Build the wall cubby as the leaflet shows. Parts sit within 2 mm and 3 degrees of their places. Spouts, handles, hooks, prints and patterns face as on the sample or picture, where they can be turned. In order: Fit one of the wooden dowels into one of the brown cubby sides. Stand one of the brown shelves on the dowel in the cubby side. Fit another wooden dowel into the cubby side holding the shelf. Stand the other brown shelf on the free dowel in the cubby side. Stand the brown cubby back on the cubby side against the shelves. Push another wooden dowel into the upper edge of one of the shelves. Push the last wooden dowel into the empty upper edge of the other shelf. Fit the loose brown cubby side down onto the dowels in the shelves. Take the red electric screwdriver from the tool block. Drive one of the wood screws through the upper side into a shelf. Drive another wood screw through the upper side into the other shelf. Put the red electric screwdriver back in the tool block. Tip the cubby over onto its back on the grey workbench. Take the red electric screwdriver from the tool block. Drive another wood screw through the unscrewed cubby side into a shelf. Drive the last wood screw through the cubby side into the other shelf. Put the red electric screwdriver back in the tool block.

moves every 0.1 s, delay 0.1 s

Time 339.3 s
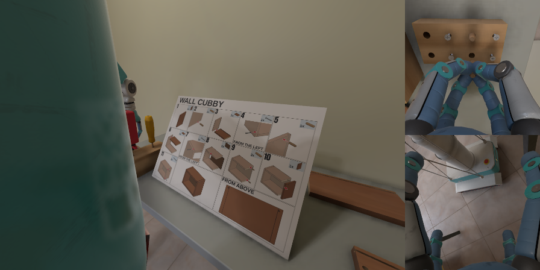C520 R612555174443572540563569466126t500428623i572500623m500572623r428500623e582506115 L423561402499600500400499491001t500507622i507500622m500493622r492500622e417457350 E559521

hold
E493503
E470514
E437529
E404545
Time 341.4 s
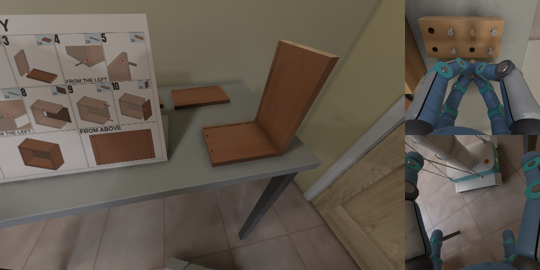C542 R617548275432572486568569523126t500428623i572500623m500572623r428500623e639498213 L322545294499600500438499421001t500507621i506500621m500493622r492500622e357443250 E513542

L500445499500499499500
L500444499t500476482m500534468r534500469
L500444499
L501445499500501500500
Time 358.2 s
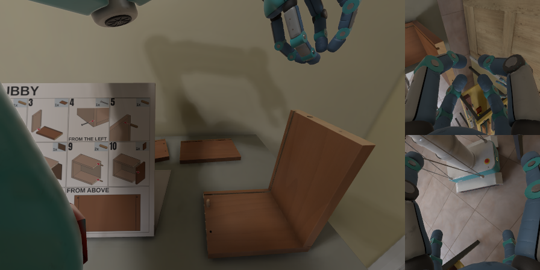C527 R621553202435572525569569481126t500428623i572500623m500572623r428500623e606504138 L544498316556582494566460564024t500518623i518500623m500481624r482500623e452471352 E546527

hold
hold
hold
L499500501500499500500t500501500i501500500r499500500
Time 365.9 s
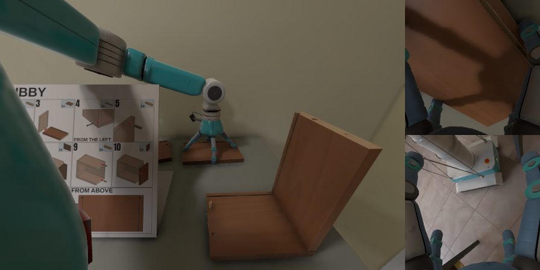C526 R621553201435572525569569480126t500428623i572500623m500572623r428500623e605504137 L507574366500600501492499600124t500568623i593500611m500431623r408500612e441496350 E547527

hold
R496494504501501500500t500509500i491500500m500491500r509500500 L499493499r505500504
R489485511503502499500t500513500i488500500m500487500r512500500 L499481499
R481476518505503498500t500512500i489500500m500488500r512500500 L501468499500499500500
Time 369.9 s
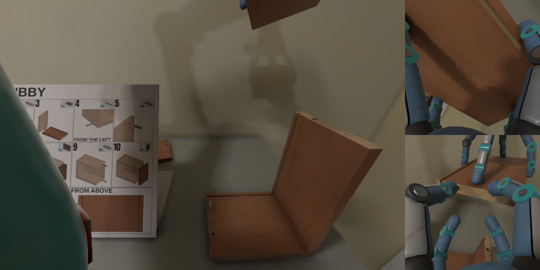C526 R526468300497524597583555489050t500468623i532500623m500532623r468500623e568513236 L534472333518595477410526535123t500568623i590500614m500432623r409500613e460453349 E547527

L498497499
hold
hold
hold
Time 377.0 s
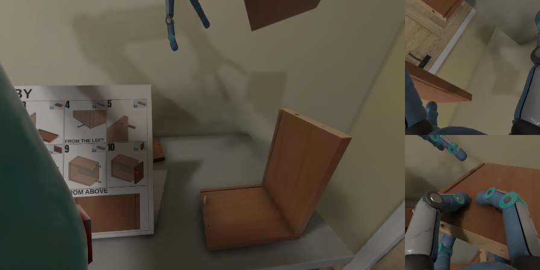C526 R526472318497524597583555489019t500485622i515500623m500518622r482500622e568511235 L502483344557582493418557510126t500583618i599500606m500417617r405500609e402450335 E547527

Ri467503474m501464472r537503470 B476496423
R500498499i467503475m501464473r537503470 L500499499 B474496412
Ri467503475m502464473r537503470 B473495400
R502499499500501500500i467503474m502464472r537503469 L502499500 B471494392
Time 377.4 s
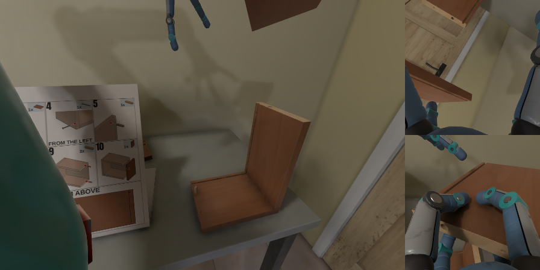C526 R526472318497524597583555489019t500485622i515500623m500518623r482500622e568511234 L502483344557582493418557510126t500583618i599500606m500417617r405500609e404450336 E547527

Ri467503474m502464472r537503469 B470494389
Ri467503475m502464473r537503470 B468492390
R499498500501500499500i467503475m502464473r537503470 B468490393
Ri467503475m502464473r537503470 B469487397
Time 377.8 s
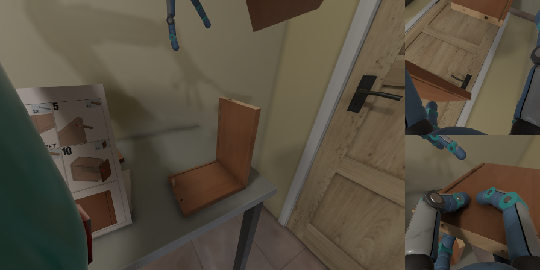C526 R527473318498524597583555488019t500485622i515500623m500518623r482500622e569511237 L502483344557582493418557510126t500583618i599500606m500417617r405500609e402450335 E547527

Ri467503475m502464473r537503470 B470486399
Ri467503475m502464473r537503470 L500499500 B472484404
Ri467503475m502464473r537503470 B475482410
Ri467503475m502464473r537503470 B478480419
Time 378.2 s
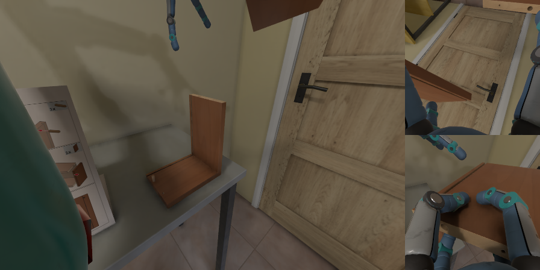C526 R527473318498524597583554488019t500485622i515500623m500518623r482500622e568511235 L502483344557582493418557510126t500583618i599500606m500417617r405500609e403450336 E547527

R500498500i467503475m502464472r537503469 B481479427
Ri467503475m502464472r537503469 L499499500 B484478436
Ri467503475m502464472r537503469 B489476446
Ri467503475m502464472r537503469 B494475457
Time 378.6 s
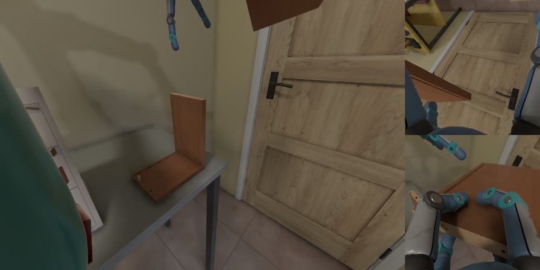C526 R527472318498524597583554488019t500485622i515500623m500518623r482500622e569510236 L502483344557582493418557510126t500583618i599500606m500417617r405500609e403450336 E547527

R501499501i467503475m502464472r537503469 L501499500 B497474474
Ri467503475m502464472r537503469 B498474492
R495497498501499499500i467504475m502464472r537503469 L495498499 B496474505
Ri467504475m502464472r537503469 B492474517
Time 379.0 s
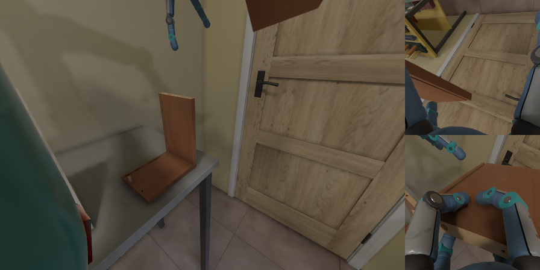C527 R526473318497525597583555488019t500485622i515500623m500518623r482500622e568510237 L502483343556582493418557510126t500583618i599500606m500417617r405500609e400450334 E546527

R497497497i467504475m502464472r537503469 B489475517
Ri467504475m502464472r537503469 B487477519
R501499501500500500500i467504475m502464472r537503469 B485478528
R499499500i467504475m502464472r537503469 L499499500 B482479536
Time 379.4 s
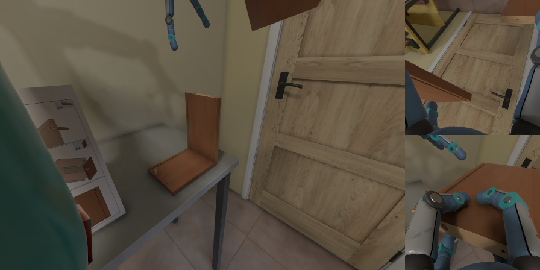C526 R526473318497525597583555489019t500485622i515500623m500518622r482500622e568510237 L501483344556582493418557510126t500583618i599500606m500417617r405500609e401450334 E547527

Ri467504475m502464472r537503469 B479481539
Ri467504475m502464472r537503469 B477484543
R500498500i467504475m502464472r537503469 L500499500 B475485550
Ri467504475m502464472r537503469 B472487557
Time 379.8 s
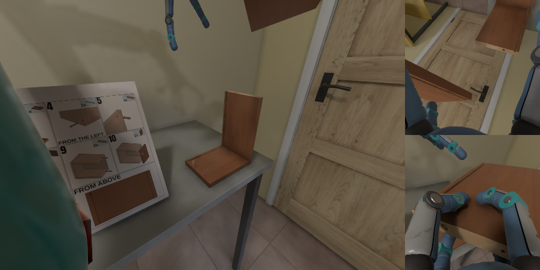C526 R526473318497525597583555489019t500485622i515500623m500518622r482500622e568510237 L501483344556582493418557510126t500583618i599500606m500417617r405500609e401450334 E547527

Ri467504475m502464472r537503469 B471490558
R499498499i467504475m502464472r537503469 L499498498 B470493558
Ri467504475m502464472r537504469 B470495565
Ri467504476m502464472r537504469 B470496569
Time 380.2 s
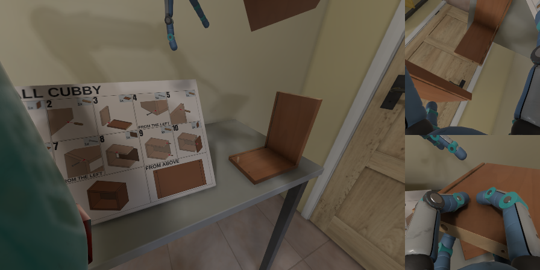C526 R526473318497525597583555489019t500485622i515500623m500518622r482500622e566510238 L501483344557582493418557510126t500583618i599500606m500417617r405500609e396450330 E547527

Ri467504476m502464472r537504469 B471499570
Ri467504476m502464472r537504469 L500499499500499500500 B472501573
Ri467504475m502464472r537504469 B473502577
Ri467504475m502464472r537504469 B475503578
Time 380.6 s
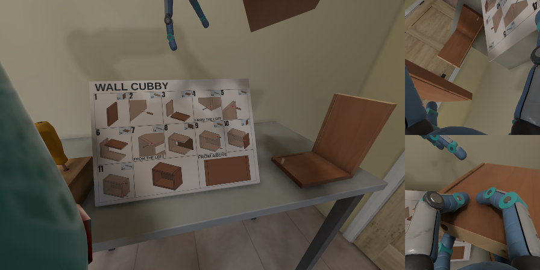C526 R526473319497525597583555489019t500485622i515500623m500518623r482500622e568510237 L501483344557582494418557509126t500583618i599500606m500417617r405500609e400450333 E547527

Ri467504475m502464472r537504469 L500498499 B477505575
Rt501526481i467504475m502464472r537504469 B479506573
Rt501526481i467504476m502464472r537504469 B481507571
R500498500t501526481i467504476m502464472r537504469 B483508567
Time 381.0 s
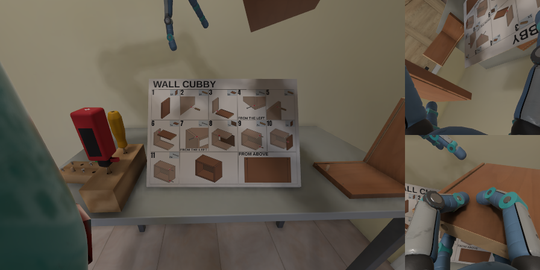C526 R526473318497525597583555489019t500485622i515500623m500518623r482500622e567510238 L501483344557582494418557509126t500583618i599500606m500417617r405500609e398450331 E547527

Rt501526481i467504476m502464472r537504469 B485509561
Rt501526481i467504476m502464472r537504469 B489510555
Rt501526481i467505476m502464472r537504469 B492511544
Rt501526481i467505476m502464472r537504469 L501499501 B495512528
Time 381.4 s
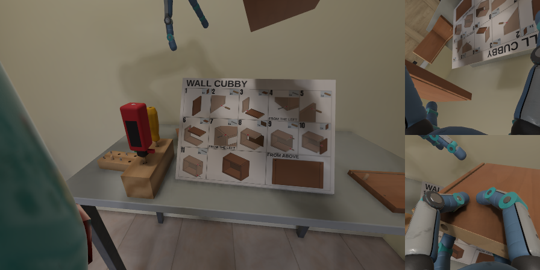C526 R526472319497525597583554489019t500485622i515500623m500518623r482500622e568510238 L501482344557582494418557509126t500583618i599500606m500417617r405500609e399450333 E547527

R502499499t501526481i467505476m502464472r537504469
R502498498t501526481i467505476m502464472r537504469 L502498499500501500500
Ri467505476m502464472r537504469
Ri467505476m502464473r537504469
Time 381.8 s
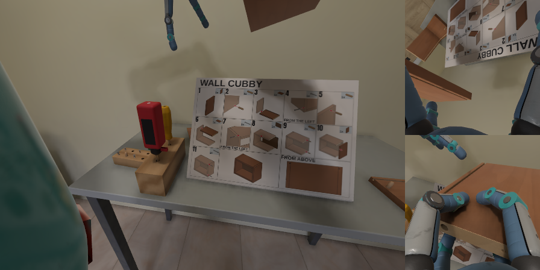C526 R526473318497525597583555489019t500485622i515500623m500518623r482500622e568510237 L501483344557582493418557510126t500583618i599500606m500417617r405500609e401450334 E547527

Rt501526482i467505476m502464472r537504469
Rt501526482i467505476m502464472r537504469 L499499499
Rt501526482i467505476m502464472r537504469
Rt501526482i467505476m502464473r537504469
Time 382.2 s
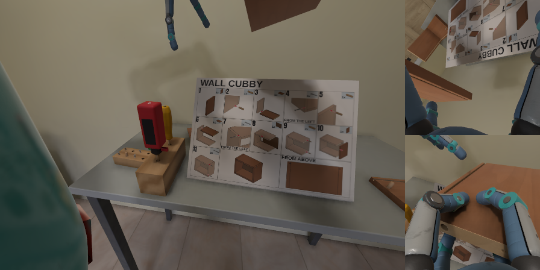C526 R526472318497525597583555489019t500485622i515500623m500518623r482500622e568510237 L501483344557582493418557510126t500583618i599500606m500417617r405500609e401450334 E547527

Rt501526482i467505476m502464473r537504469
R499498499t501526482i467505476m502464472r537504469
R499499499500500500500t501526482i467505476m502464472r537504469 B500500500 E495500
Rt501526482i467505476m502464472r537504469 E476500
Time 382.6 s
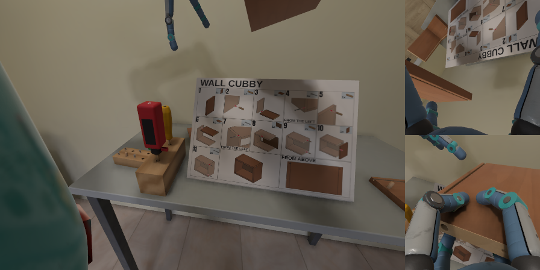C526 R526472318497525597583555489019t500485622i515500623m500518623r482500622e568510237 L501483344557582493418557510126t500583618i599500606m500417617r405500609e401450334 E546527

Rt501526482i467505476m502464472r537504469 E445499
R500498499t501526482i467505476m503464472r537504469 E410498
Rt501526482i467505476m503464472r537504469 E383497
Rt501526482i467505476m503464472r537504469 E367497
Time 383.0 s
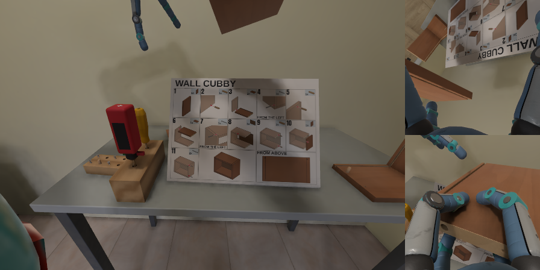C526 R503473322473525593583555510019t500485622i515500623m500518623r482500622e564511254 L473483340556582508419557489126t500583618i599500606m500417617r405500609e378450306 E532526

Rt501526482i467505476m503464472r537505469 E366497
Rt501526482i467505476m503464472r537505469 E380497
Rt501526482i467505476m503464472r537505469 E408498
Rt501526482i467505476m503464472r537505469 E444498
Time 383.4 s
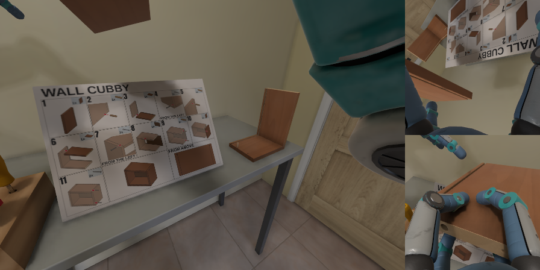C525 R454473310428525564566555552019t500485622i515500623m500518623r482500622e541511284 L418483310544582536437557448126t500583618i599500606m500417617r405500609e356450230 E500526

Rt501526482i467505476m503464472r537505469
Rt501526482i467505476m503464472r537505469
Rt501526482i467506476m503464472r537505469
Rt501526482i467506476m503464472r537505469
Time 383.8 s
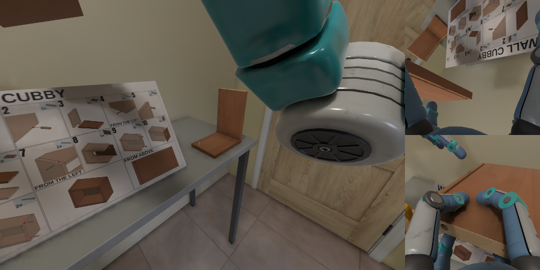C525 R443473303420525554558555560019t500485622i515500623m500518623r482500622e534511290 L408483298539582542445557439126t500583618i599500606m500417617r405500609e357450210 E492525

Rt501526482i468506476m503464472r537505469
Rt501526482i468506476m503464472r537505469
Rt501526482i468506476m503464472r537505469 B500500501
Rt501525482i468506476m503464472r537505468 B502500509
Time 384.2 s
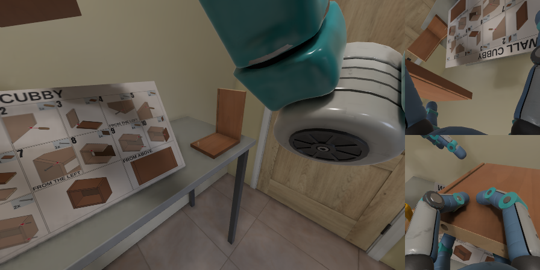C525 R443473303420525554558555561019t500485622i515500623m500518623r482500622e533511290 L408483297538582542445557439126t500583618i599500606m500417617r405500609e357450210 E492525

Rt501525482i468506476m503464472r537505468 B506500525
Rt501525482i468506476m503464472r537505468 B510501542
R498498499t501525482i468506476m503464472r537505468 L499499499 B513502553
Rt501525482i468506476m503464472r537505468 L499499499 B514503557
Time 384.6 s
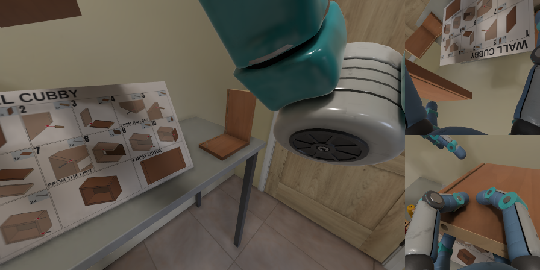C525 R443473303420525554558555561019t500485622i515500623m500518623r482500622e533511290 L408483297538582542445557439126t500583618i599500606m500417617r405500609e357450210 E492525

Rt501525482i468506476m503464472r537505468 B514505555
Ri468506477m503464472r537505469 B513507545
Ri468506477m503464472r537505469 B510509531
Ri468506477m503464472r537505469 L500500501 B505510514
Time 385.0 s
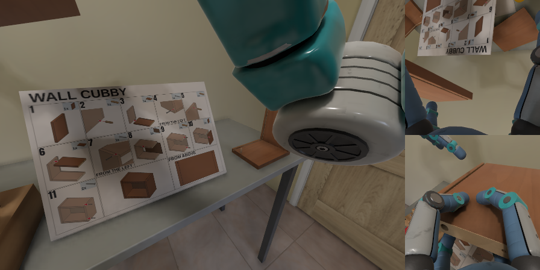C525 R443473303420525554558555561019t500485622i515500623m500518623r482500622e533511291 L408483297538582542445557439126t500583618i599500606m500417617r405500609e358450209 E492525

R503498500t501525482i468506476m503464472r537505468 L502499500 B501511502
Rt501525482i468506476m503464472r537505468
Rt501525482i468506476m503464472r537505468
Rt501525482i468506476m503464472r537505468
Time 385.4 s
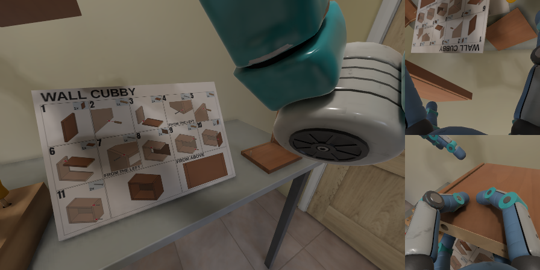C525 R443473303420525554558555561019t500485622i515500623m500518623r482500622e533511290 L408483297539582542445557439126t500583618i599500606m500417617r405500609e357450210 E492525

Rt501525482i468506476m503464472r537505468
Rt501525483i468506477m503464472r537505469 L500498499
Rt501525483i468506477m503464472r537505469
Rt501525483i468506477m503464472r537505469
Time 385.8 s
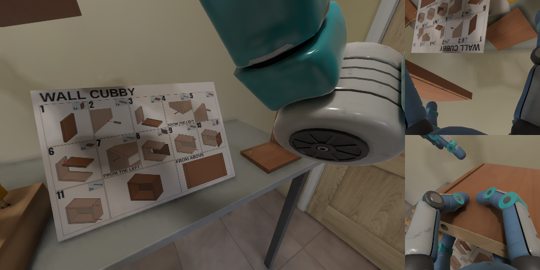C525 R443473303420525554558555561019t500485622i515500623m500518623r482500622e533511290 L408483297538582542445557439126t500583618i599500606m500417617r405500609e357450210 E492525

Rt501525483i468506477m503464472r537505469
Rt501525483i468507477m503464472r537505469
R500499499500500500500t501525483i468507477m503464472r537505469 B500500500 E497500
Rt501525483i468507477m503464472r537506469 E479498
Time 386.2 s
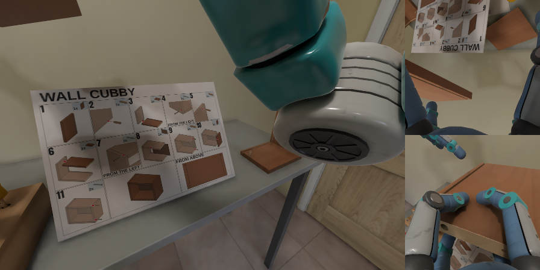C525 R443473303420525554558555561019t500485622i515500623m500518623r482500622e533511290 L408483297538582542445557439126t500583618i599500606m500417617r405500609e357450211 E492525

R500499501t501525483i468507477m503464472r537506469 E449494
Rt501525483i468507477m503464472r537506469 E420490
Rt501525483i468507477m503464472r537506469 E406488
Rt501525483i468507477m503464472r537506469 L500498498 E414489
